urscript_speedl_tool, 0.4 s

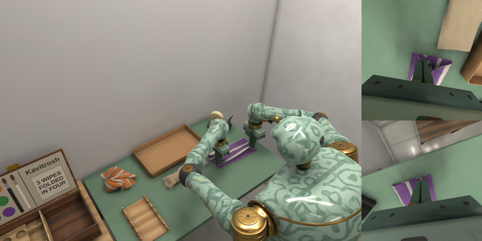R 332 1057 1076, 1 100 -4, 50 -4 -86, 2. L 146 1060 970, 3 100 -3, -50 4 86, 2. Base. Camera 1087, -2 64 77, 100 4 0

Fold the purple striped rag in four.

speedl(in_tool([0.000, 0.001, 0.004, 0.02, -0.01, 0.00]), a=5) # right
rq_move(255) # right
speedl(in_tool([0.000, 0.000, 0.002, 0.00, 0.00, 0.00]), a=5) # left
rq_move(255) # left
set_base([0.000, 0.000, 0.000])
